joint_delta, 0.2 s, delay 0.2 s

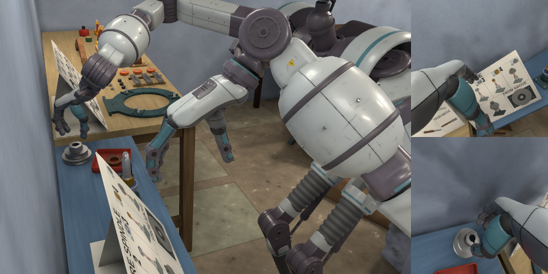R joints 134 50 -118 102 -122 78 -75, 802 -335 106, -1 0 -100, 69 -72 0, 55, tips 21 20 153, 34 95 154, 9 96 155. L joints 90 61 -31 128 66 -102 48, 628 297 334, 0 0 -100, -100 0 0, 119, tips 22 14 152, 30 -130 154, 6 -130 154. Torso joints 401. Base. Camera 841 833 703, -36 -80 -48, -92 39 4

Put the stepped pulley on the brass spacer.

R502496490499500493506499t500500500i500500500m500500500 L499500500500499501500500
